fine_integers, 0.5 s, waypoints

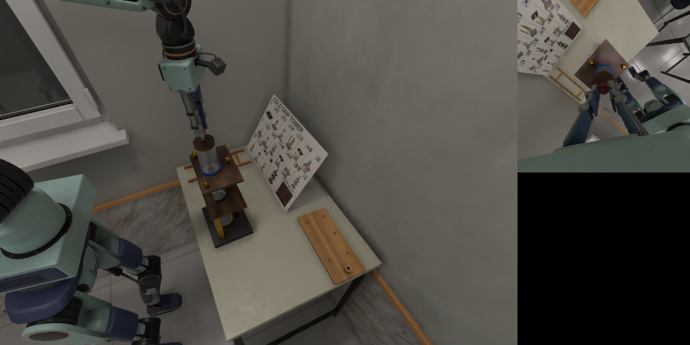R 453 121 474, 0 0 -100, -34 -94 0, 21. Base. Camera 493 -428 874, 13 66 -74, 97 -23 -4
45338,12108,47414,30936,-5465,-53,2062,0,0,0

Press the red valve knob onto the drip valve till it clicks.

45299,12115,46074,30929,-5479,-2,0,6,3,0
